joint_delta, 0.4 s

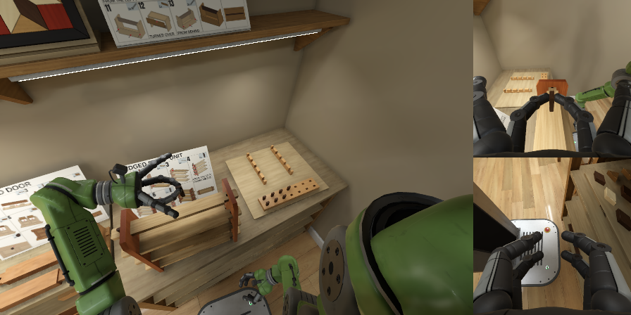R joints 36 -27 31 33 62 -85 -35, 183 -94 644, 0 71 -71, 100 0 0, 30, tips 18 -23 146, 18 23 146, -18 23 146, -18 -23 146. L joints 16 -24 72 75 142 -143 87, 426 51 1237, 0 -97 -24, -100 0 1, 126, tips 18 102 130, 18 -101 130, -18 -10 146, -18 10 146. Torso joints 817. Base. Head -18 48. Camera 107 -24 1662, 64 -21 -74, -31 -95 0

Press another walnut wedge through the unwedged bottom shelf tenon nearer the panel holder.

R502500500500500499499499t500499500i500500500m500500500r500499500 L499499500501499501500500t500499500i500500500m500513494r500485493 B476604515
